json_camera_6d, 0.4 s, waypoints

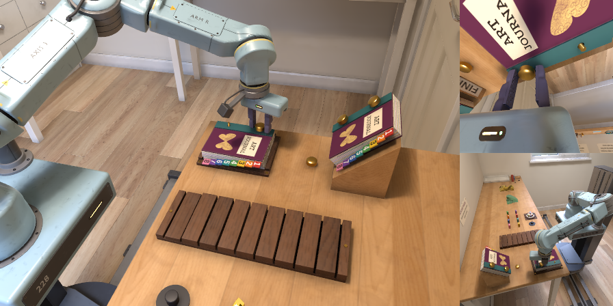R 60 -73 911, 6 74 67, -83 -34 44, 31. Base. Camera 611, -6 -75 -66
{"arm": {"position": [0.060, -0.073, 0.911], "rotation": [-0.554, 0.579, -0.598, -0.830, -0.336, 0.445], "gripper": 0.031}, "base": [0.000, 0.000, 0.000]}

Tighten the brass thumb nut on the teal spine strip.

{"arm": {"position": [0.058, -0.066, 0.903], "rotation": [0.152, 0.653, -0.742, -0.987, 0.141, -0.078], "gripper": 0.031}, "base": [0.000, 0.000, 0.000]}
